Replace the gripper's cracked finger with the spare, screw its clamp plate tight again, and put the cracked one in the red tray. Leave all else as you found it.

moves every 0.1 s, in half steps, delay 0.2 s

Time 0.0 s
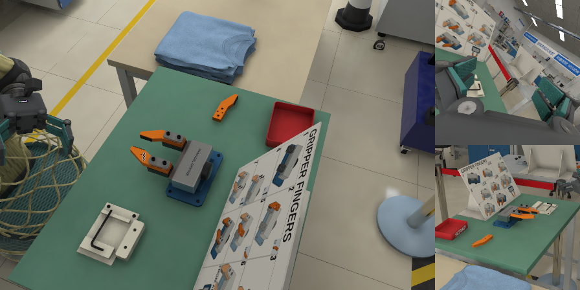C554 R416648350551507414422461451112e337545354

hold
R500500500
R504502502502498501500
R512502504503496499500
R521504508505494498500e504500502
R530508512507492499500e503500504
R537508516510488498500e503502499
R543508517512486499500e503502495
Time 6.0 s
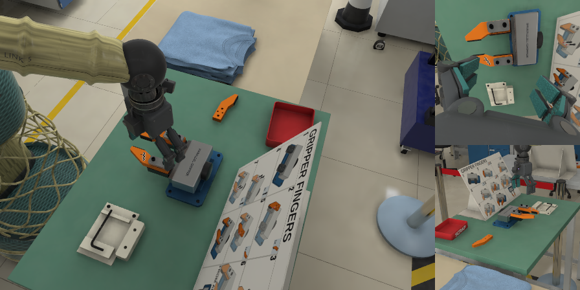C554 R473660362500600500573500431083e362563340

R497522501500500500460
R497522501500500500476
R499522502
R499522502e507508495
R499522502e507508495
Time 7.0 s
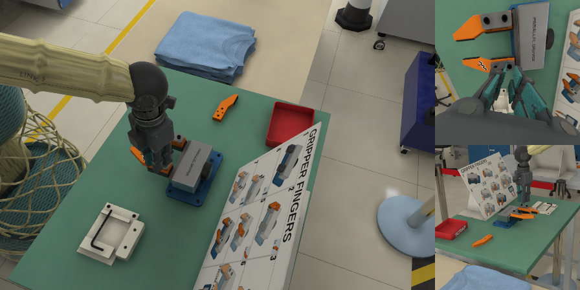C554 R472672362500600500573500431016e366566339

R500510500e504502500
Re503502499
R500502500500498500484
R500500500500486500500
R504498497500466500500
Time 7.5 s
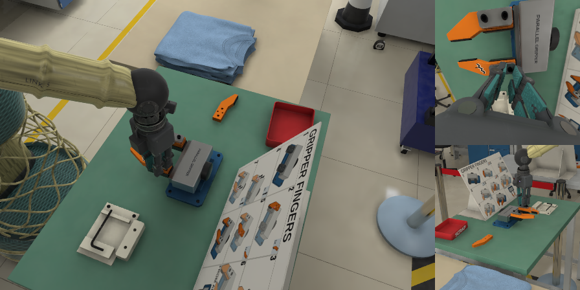C554 R472675362500600500573500432016e366567339

R507498499499432502500e507528454
R510498498499402502500
R513498500502386501500e510550436
R514498503502384501500e512554436
R513500506503384499500e512554444
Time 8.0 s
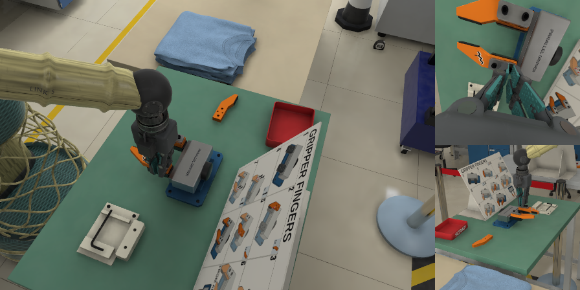C554 R474675361500600499598500482008e368575328

R513500509503386499500e512550453
R512500513502386501500e514550458
R510500516502386501500e514548462
R507500517504386502500e512548466
R505500518504386500500e512546468
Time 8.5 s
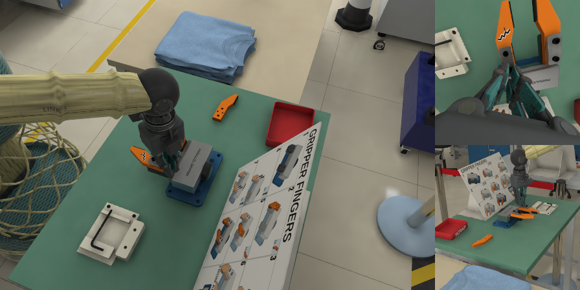C554 R478675362500600498563501578008e372588316

R502500519504386500500e511544470
R497500519503384499500e511540474
R495500520502388501500e508540475
R492500516504390502500e506540474
R490500515504390502500e505538476
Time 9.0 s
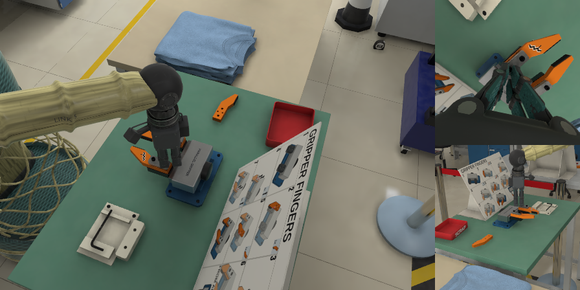C554 R478675366500600499462501592008e375598309

R488500514504390502500e503536477
R487500512504392502500e501536476
R485500508502392501500e501534476
R487500507502412501500e501528480
R491498504504442502500e500520487
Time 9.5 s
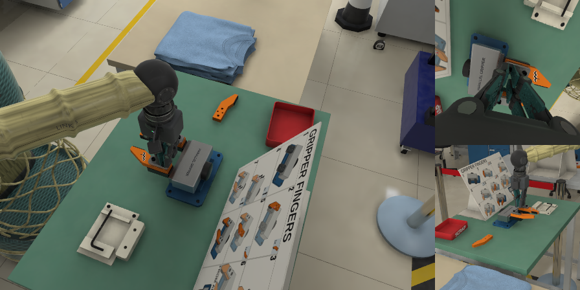C554 R475674368500600499401500517008e375607303

R495498506504470502500e501512494
R497500505502488501500
hold
hold
R502500505500516500510
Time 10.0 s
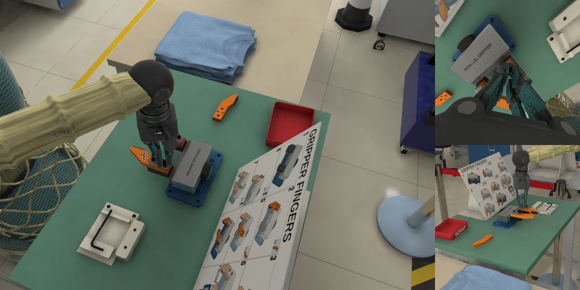C554 R474674368500600500402500478008e375610301

R505500503500536500508
R510500503500568500500e503484513
R512500499500596500500e501478516
R513500496500608500500e499472520
R513498493500610500500e498468521
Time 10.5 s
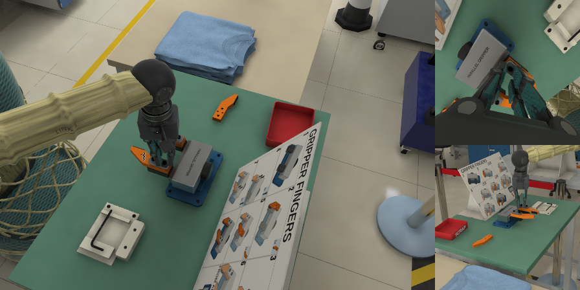C554 R476675368500600500401500515016e376606304

R510498494498608499500e496468521
R509498491498608499500e494466521
R506500487498612499500e492464521
R504498487501614498500e489462521
R500498487500614500500e488460523
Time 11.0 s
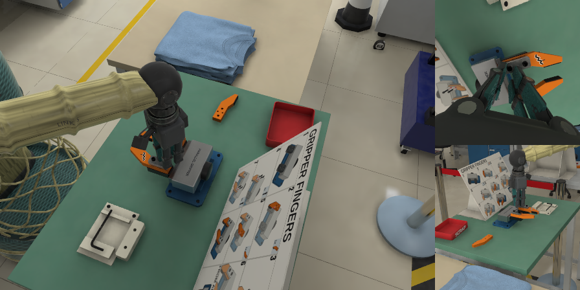C554 R478675366500600500461500592016e375598310

R496498487498614499500e488460525
R495498488498614499500e487456527
R490500488500616500500e485454530
R489498490500614500500e484454532
R488498492498614499500e484454537
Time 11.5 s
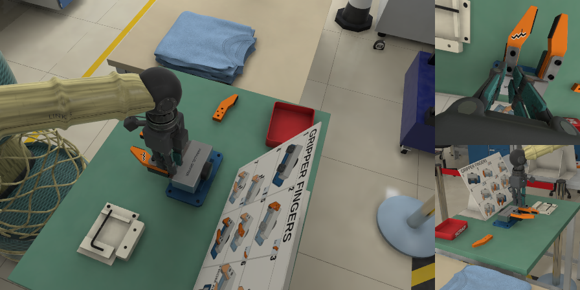C554 R478675362500600500562500579016e371586317

R487498496498614499500e485450544
R485498499498614499500e485450548
R485498504500614500500e488450556
R486498506500616500500e488450565
R487498509498616499500e489452571
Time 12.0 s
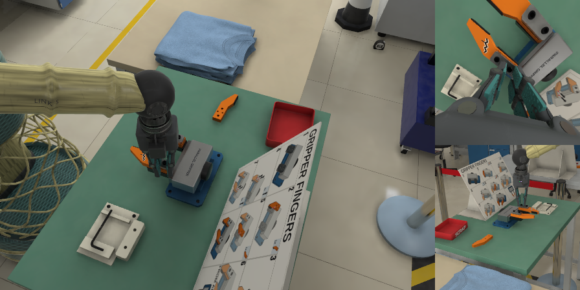C554 R474675361500600500599500484016e368573329

R489498508498588499500
R496498504500554500484e497474550
R500500500500512500500
R503500499500476500500
R504500496500434500500
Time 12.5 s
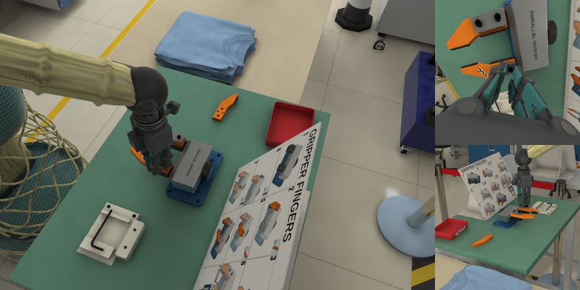C554 R472674363500600500559500419012e366565343

R510500494502398501500e507540432
R513500496502382501500e511552420
R514500498502378501500e514556427
R515500501500380500500e513554437
R515502505502380501500e514554445
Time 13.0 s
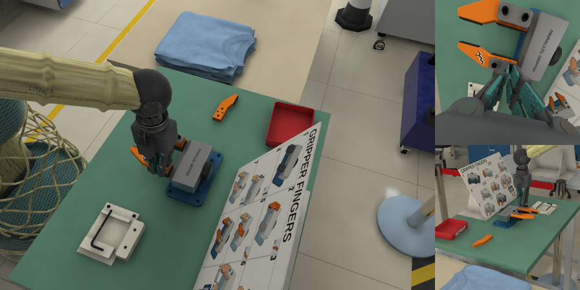C554 R474674361500600500599500483008e368574328

R514502507503384499500e515552452
R513502511503384499500e515552456
R510502512503386499500e514550462
R508502515503384499500e513548464
R505502516503384499500e514546467
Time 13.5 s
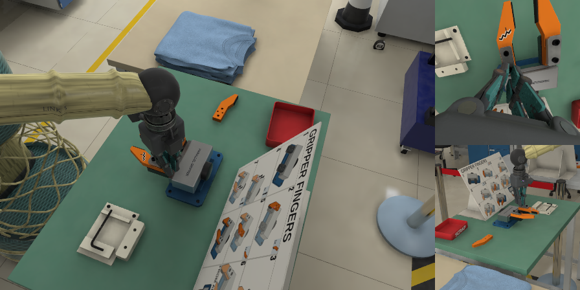C554 R478674362500600499560501580008e372588317

R501502516503386499500e511544470
R499502515502386501500e510544471
R496502516502386501500e509544473
R494502513504388502500e504540473
R492502512504390500500e503538472
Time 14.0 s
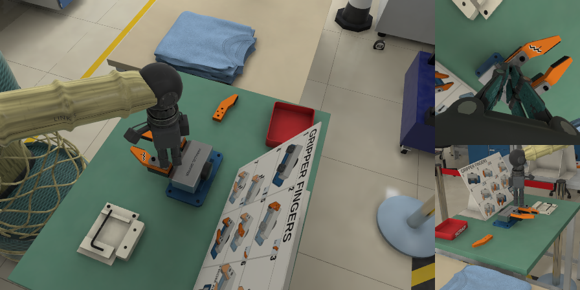C554 R478674366500600499460501592008e375598310

R489502508503390499500e503538472
R487502507502390501500e502538474
R487502504502392501500e501536476
R490502502502416501500e498528481
R493502501502446501510
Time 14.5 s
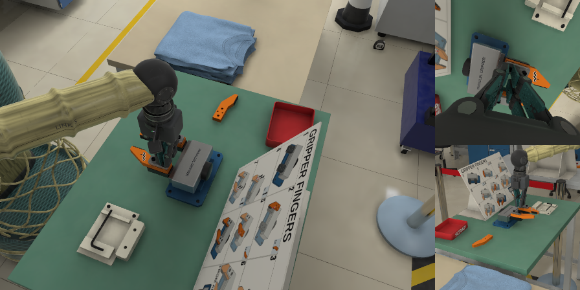C554 R475674368500600499401500514008e375607303

R499502502502486501508
R504502500502522501500
R508500502500560500500e502486510
R511498501500592500500e501478516
R513498496500608500500e501470521
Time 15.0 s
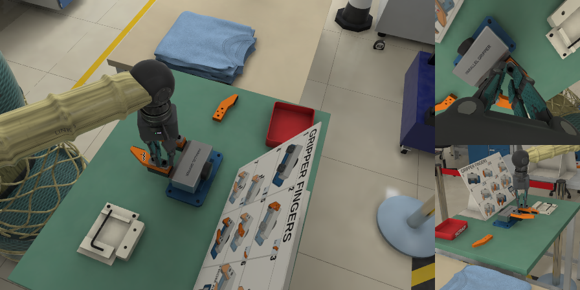C554 R475675368500600500400500496016e376607303

R513498493500608500500e498468521
R511498492498610499500e498468521
R508500493498608499500e496468522
R505500489498608499500e494464521
R504498487500612500500e491462522
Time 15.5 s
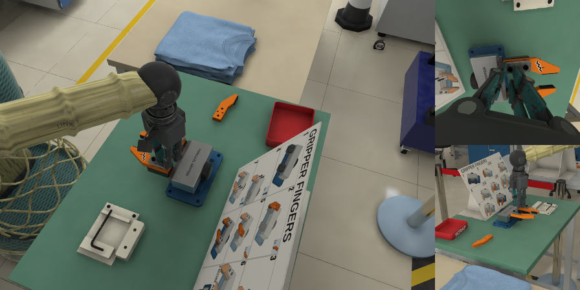C554 R478675367500600500442500581016e375599309

R501498485501614498500e488460523
R498498486498614499500e486460524
R495498488498614499500e487458527
R492498489498614499500e485454530
R489500490500616500500e483454534
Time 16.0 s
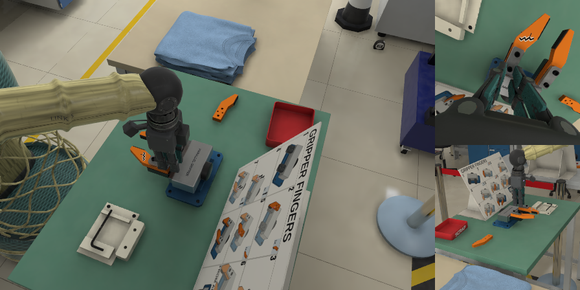C554 R478675363500600500541500591016e372588316

R488498492500616500500e483452538
R487498496498614499500e485450544
R485498499498612499500e485450548
R483498503500614500500e486450555
R487498504500618500500e488450565
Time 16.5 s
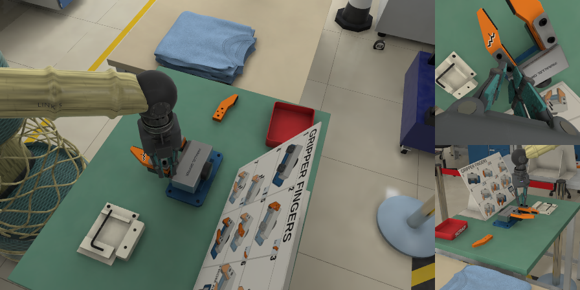C554 R475675361500600500600500508016e368576327

R487498509498618499500e490452573
R488500510498592499500e494464562
R495498506500558500500e497472552
R499500502500530500500e499482538
hold
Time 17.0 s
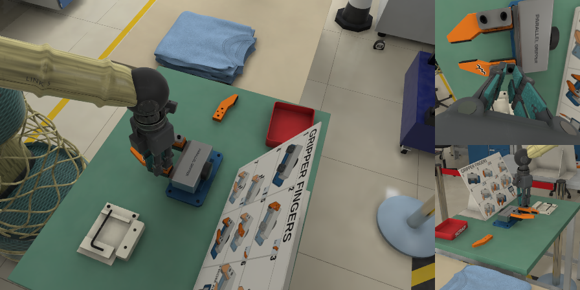C554 R472675363500600500563500422016e366565343

R499500502
hold
R500500500500498500484
R501500498500486500500
R504502496500470500500
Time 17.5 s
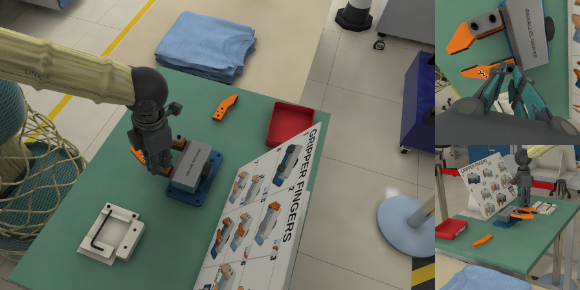C554 R472674363500600500557500418015e366564345

R505502494500436500500
R510502494500402500500e505540431
R514502494502384501500e509552419
R515502496502378501500e514554427
R518502500502380501500e514554436
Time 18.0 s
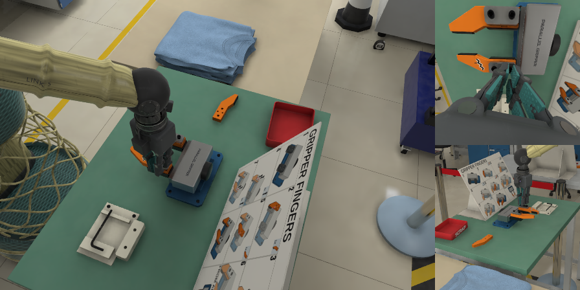C554 R473674361500600499592500461008e367571333

R516502504500384500500e516554445
R514502507503384499500e515552452
R513504509503386499500e513550455
R512504513503384499500e515550461
R509504513503386499500e513546464
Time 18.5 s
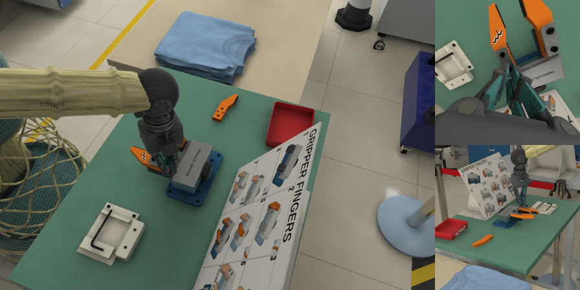C554 R477674362499600499577501564008e371585319

R506504514503384499500e513546469
R504504515503384499500e511544470
R501504516503386499500e510544471
R497504514503388499500e509542473
R496504513503390499500e506540474
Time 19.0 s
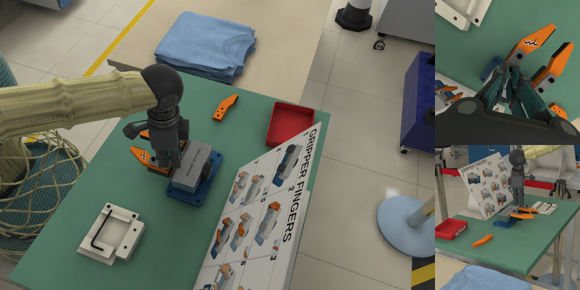C554 R478674365500600499481501598008e375596311

R494504513502390501500e504538473
R491504509502388501500e504538473
R490504506504388502500e500538473
R489504504504392502500e499536475
R492504503503414499500e499530479
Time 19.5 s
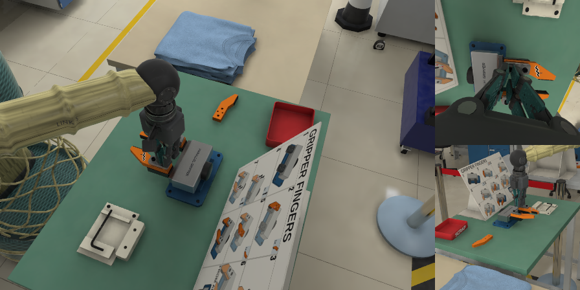C554 R476674368500600499406500535008e376605305

R496504500503442499510
R500504500502482501508
R504504500502518501500
R508500502500558500500e502488510
R511498501498590499500e501478516
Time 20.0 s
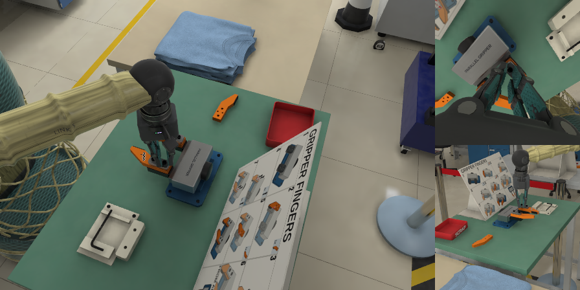C554 R475675368500600500401500485016e375608303

R514500498498606499500e501470521
R513498496501610498500e498466521
R510498494500608500500e495468520
R507498490500608500500e494466521
R506500487498610499500e493464523
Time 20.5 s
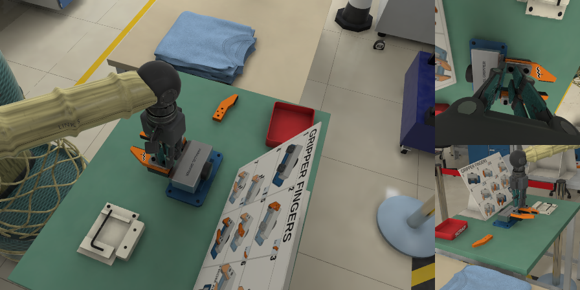C554 R478675367500600500425500566016e376601308

R504498487498612499500e491462522
R502498487498612499500e488462523
R498500486500614500500e488460525
R495500488500614500500e487458527
R490498488498616499500e485454530
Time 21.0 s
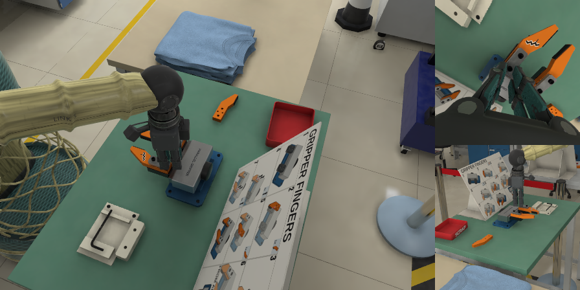C554 R479675364500600500519500598016e373591315

R489498490498614499500e483454534
R488498492498614499500e483452538
R487498496498614499500e485450544
R485498499500616500500e484450550
R484498501500614500500e486452555
